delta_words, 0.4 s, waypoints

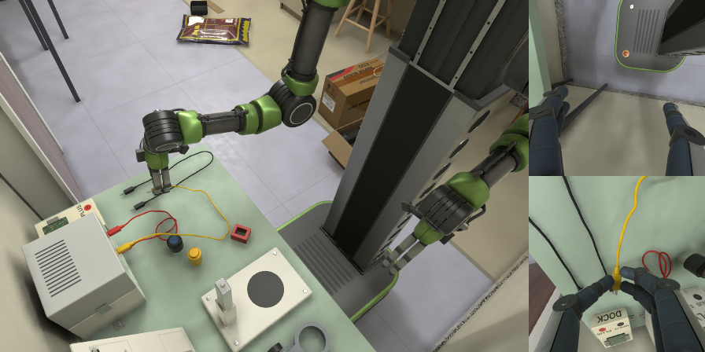R -254 806 545, -9 97 -24, 51 -16 -85, 6, tips 0 -12 145, 12 13 146, -12 11 147. L 391 802 364, -16 98 -11, 79 20 58, 126, tips 0 75 145, 12 -74 147, -12 -74 147. Base. Camera 873, 4 81 59, 100 -4 0

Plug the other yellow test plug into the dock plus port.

R left 29 up 13 away 18 tipnear 33 cw 25 tipright 3 close 6t500520490i500484493m500482492 L right 0 B500500500
